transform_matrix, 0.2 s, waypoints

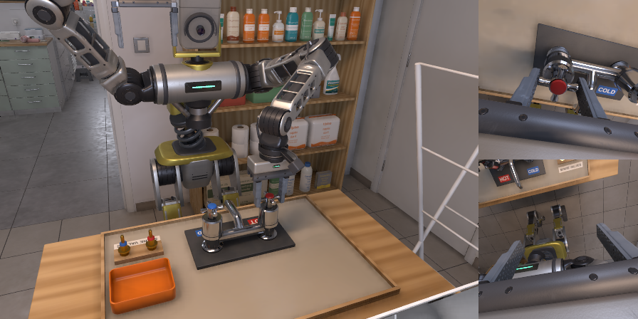R 292 -178 1328, 0 0 -100, 0 -100 0, 110. L 491 63 967, 0 0 -100, -2 -100 0, 55. Base. Camera 1138 -274 1437, -84 33 -44, 35 94 2
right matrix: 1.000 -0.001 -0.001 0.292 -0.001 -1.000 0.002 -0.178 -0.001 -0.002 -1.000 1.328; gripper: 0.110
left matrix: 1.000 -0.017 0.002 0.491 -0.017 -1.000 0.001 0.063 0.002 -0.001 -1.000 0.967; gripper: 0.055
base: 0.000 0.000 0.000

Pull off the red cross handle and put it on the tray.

left matrix: 1.000 -0.016 0.002 0.492 -0.016 -1.000 0.001 0.069 0.002 -0.001 -1.000 0.988; gripper: 0.045
